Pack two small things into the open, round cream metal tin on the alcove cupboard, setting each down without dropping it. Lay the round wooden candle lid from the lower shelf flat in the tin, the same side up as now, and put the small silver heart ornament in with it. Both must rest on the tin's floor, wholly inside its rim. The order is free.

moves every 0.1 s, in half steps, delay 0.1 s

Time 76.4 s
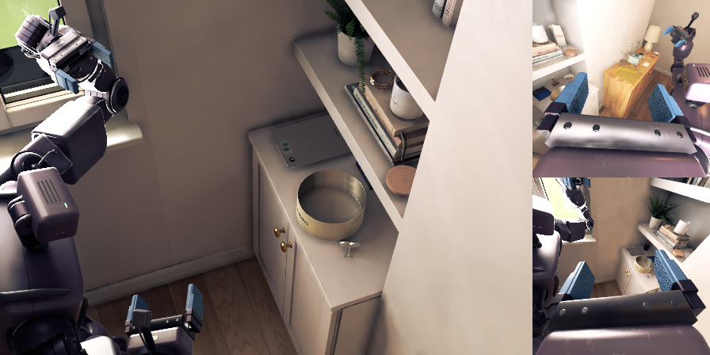C551 R459765400501507600593464501094e450837312 L407759529579507440439504421094e393833590

hold
L507492492500502503500
L515480480497504510500
L525464464497508518500
L535450451496512524500
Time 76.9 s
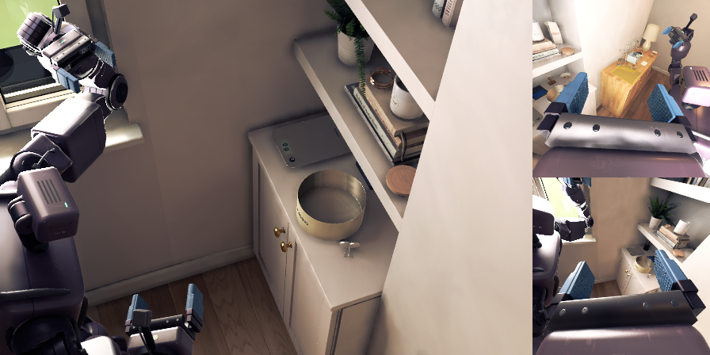C551 R459765400501507600593464501094e450837312 L410757527578511438437500422094e393830591

L542442444497512528500
L545438441495512529500e513396494
L547436440494514531500e528400483
L547436440494514531500e540404473
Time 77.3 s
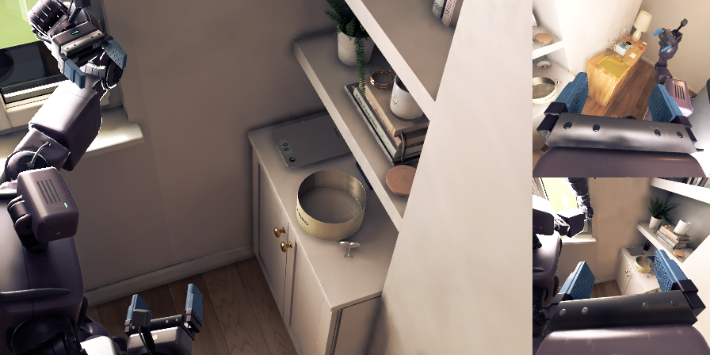C551 R459765400501507600593464501094e450837312 L420743513566526429432482429094e395805591

L545436438494514531500
L545436438494514531500
L544436439494514531500
L541438442494514528500
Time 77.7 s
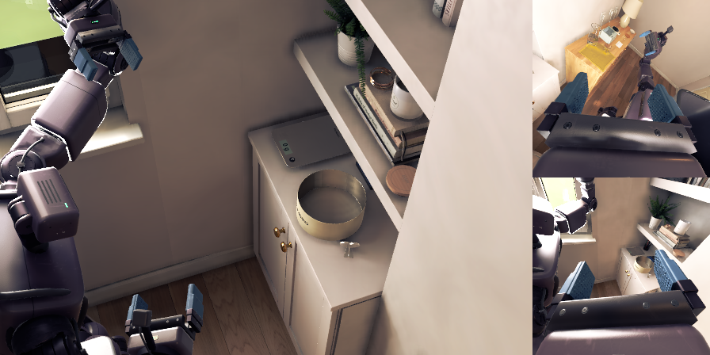C551 R459765400501507600593464501094e450837312 L429729501551536422431463438094e406786582

L535448451494512525500
L528462462497508518500
L515476478497504510500
L505490491498502504500
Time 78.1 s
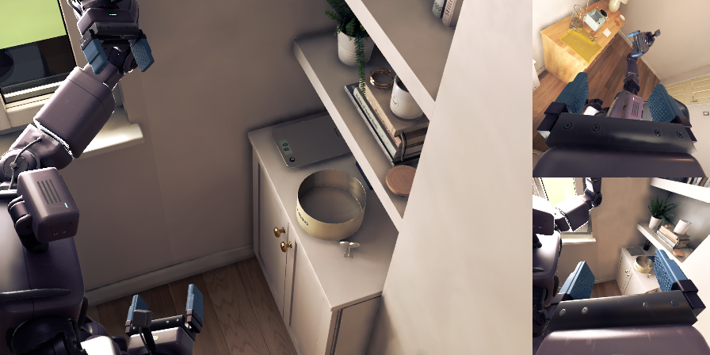C551 R459765400501507600593464501094e450837312 L435721493541541418433452443094e414777573

L500498500
hold
hold
hold
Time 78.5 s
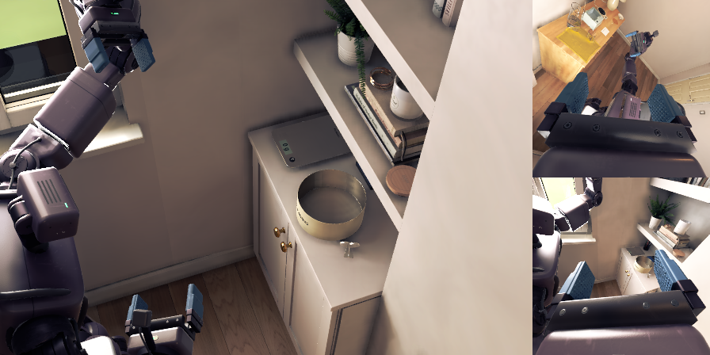C551 R459765400501507600593464501094e450837312 L435720492540541418433452444094e414777572

hold
L498500501
hold
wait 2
R503506500 L504506502
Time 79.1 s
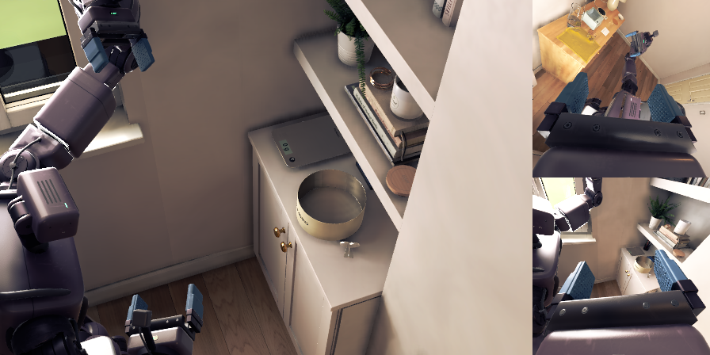C551 R459765400501507600593464501094e450837312 L435720493540541418433452444094e414777572

R508518504500500503500e515522509 L511520504498500501500e506518508
R512534506e530540515 L515536506e514530514
R515548506500500503500e538554518 L521550507498500504500e521540519
R511556504498500501500e538562518 L515556506e523544520
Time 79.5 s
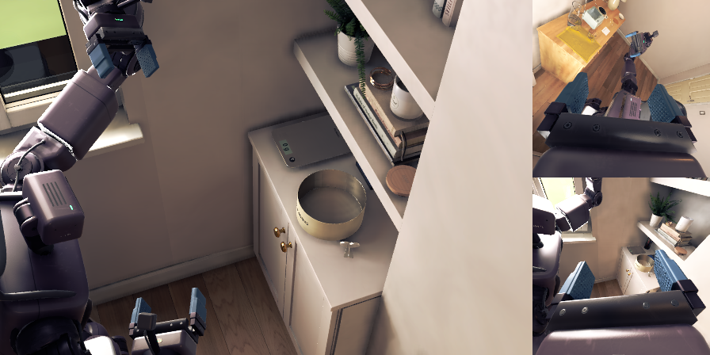C551 R461772401501508600594466501094e455845314 L438728494539540417434450444094e417784576

R502552499498500501500e535562518 L503552500e522542518
R497544500e530554515 L494544499500500500500e522538515
R500540500e529544510 L500538500e524532511
R501542502e532546511 L504542502e529536510
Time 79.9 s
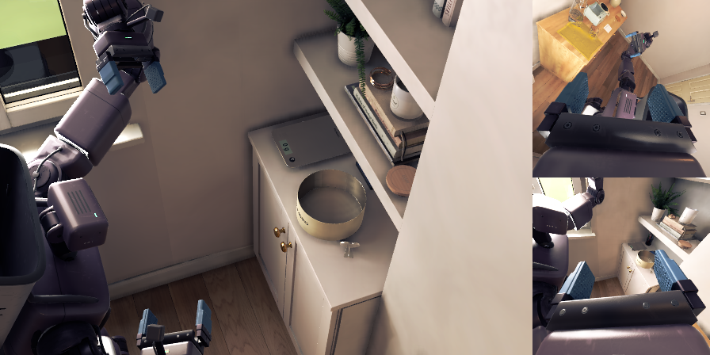C551 R461781401502509600594467501094e460854317 L439737494539541418435449444094e420790578

R500542500e534546514 L500542500e532536508
R497538500e533544512 L494538499e529534505
R494534499e530540512 L492534496e527530504
R494532499e526534510 L493532498e522526503
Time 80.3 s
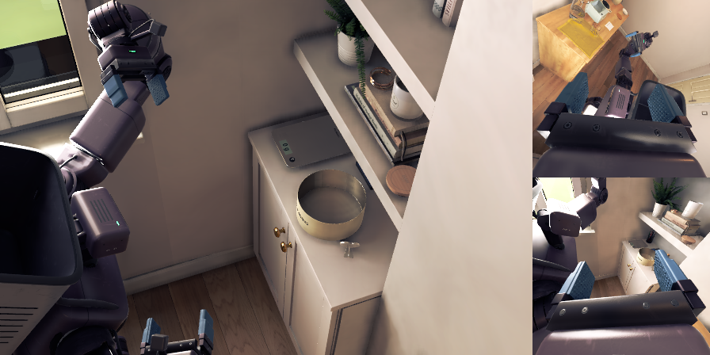C551 R461791401502509600594467501094e468866320 L439747494539541418435449444094e428799580

R496530498502498499500e525534508 L496530498500500497500e521524504
R495532497e527534509 L493530498e521526501
R492534496500500497500e532534511 L489532496e524524498
R490528497500500497500e530526509 L485526494500502497500e522518495
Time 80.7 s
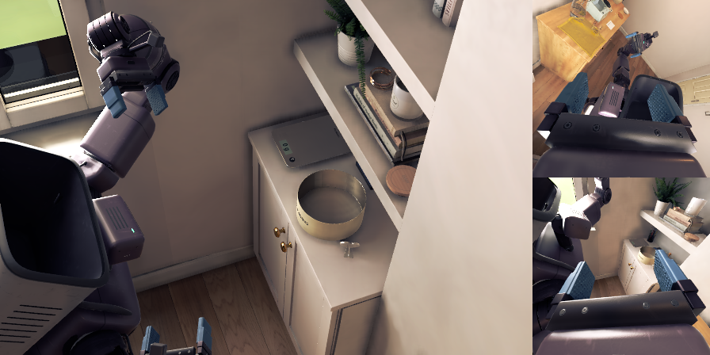C551 R461797400501508600594466502094e472872321 L438753494540540418434450444094e431803581

R488514497e526514507 L482514494502502496500e515508493
R489502496500498497500e517504505 L485502494
hold
R500500500502500499500
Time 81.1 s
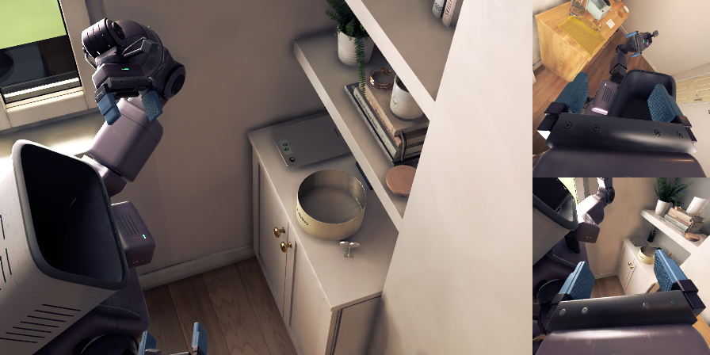C551 R458799400501508600593464502094e478874323 L434755492540540418433452444094e434805579

hold
R504504502
L508504501500498500500
L528512500503492500500
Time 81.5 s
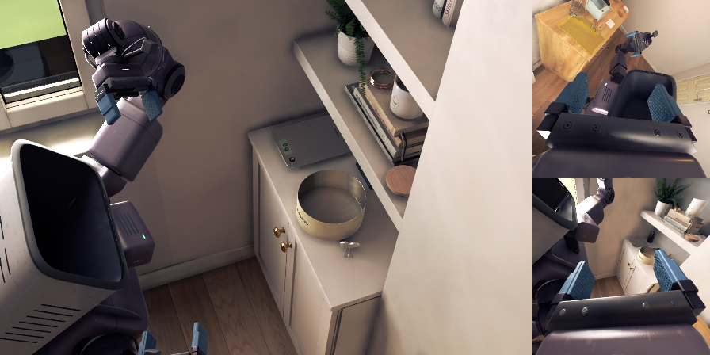C551 R459800400501507600593464501094e478875323 L435755493540541418433452444094e434805579

L558524502507486502500
L585534504511480504500
L599540503514476504500
L607542502514474504500
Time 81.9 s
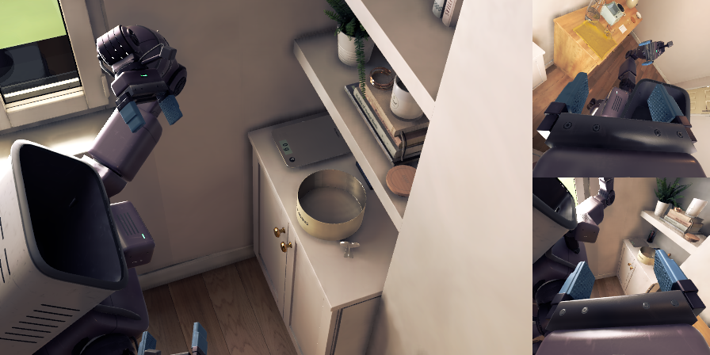C551 R459800400501507600593464501094e478875323 L448760493548546425441454434094e435807580

L608544504514474504500
L609544505512474503500
L608544504512472503500
L608544504514472504500
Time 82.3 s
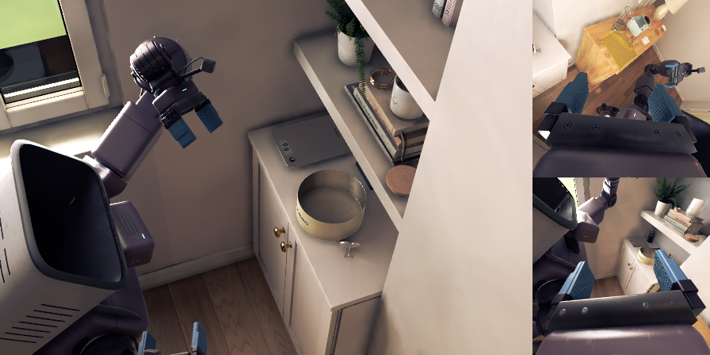C551 R458800400501507600593464501094e478875323 L474770493561555442458461418094e440809578

L608544504514472504500
L607544506514474504500
L606542508512474503500
L606542508512474503500
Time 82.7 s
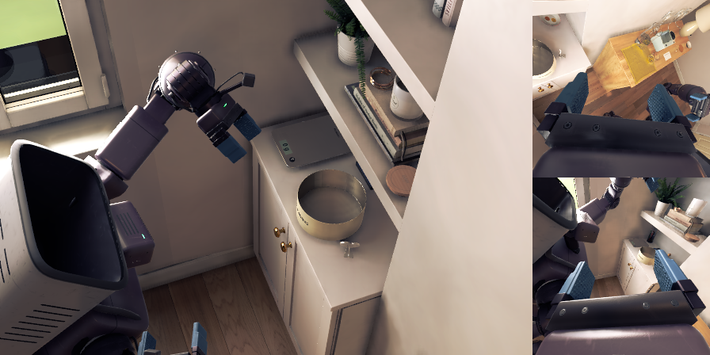C551 R459800400501507600593464501094e478875323 L493778494567561458473467409094e444810574

L604544509514476502500
L604546512514478502500e527502473
L604546515512478503500
L603544517511478501500
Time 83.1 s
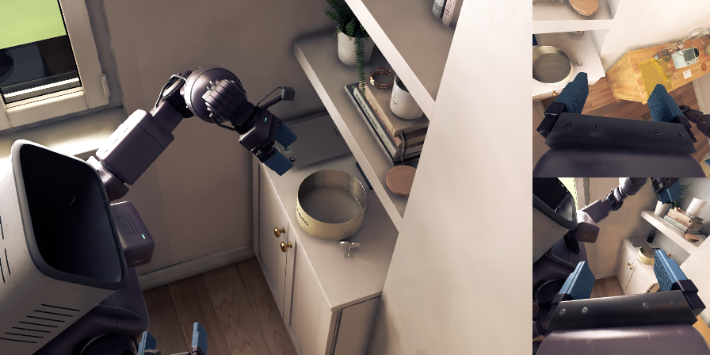C551 R459800400501507600593464501094e478875323 L516788496572566476490476403094e450811569

L601546517513480500500
L600546520513482500500
L600546523511482501500
L601548524511482501500
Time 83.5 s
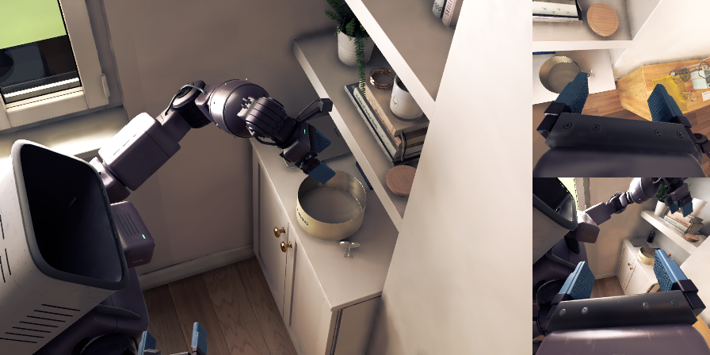C551 R458800400501507600593464501094e478875323 L540799501573568494505486401094e459814560

L600548525513484500500
L599548528512486498500
L595548529512486498500
L592546529512486498500
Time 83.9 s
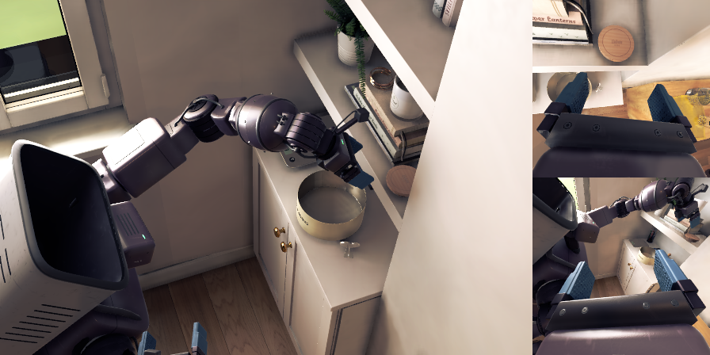C551 R459800400501507600593464501094e478875323 L560809507573568508516494402094e466817550

L583540524510488500500
L563530519507492499500
L541520513504494499500
L521508507
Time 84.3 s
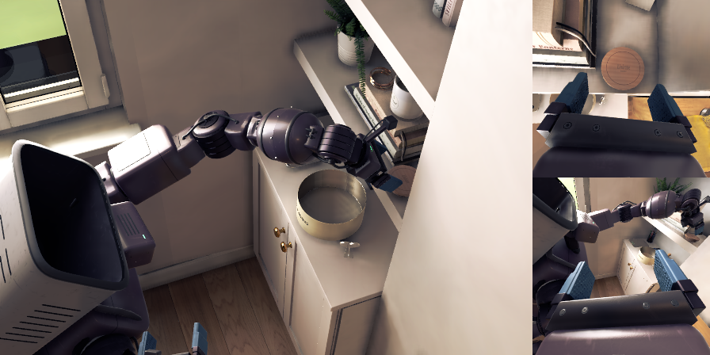C551 R459800400501507600593464501094e478875323 L573816511572568516522500403094e470819542

L507502499
hold
hold
hold
hold
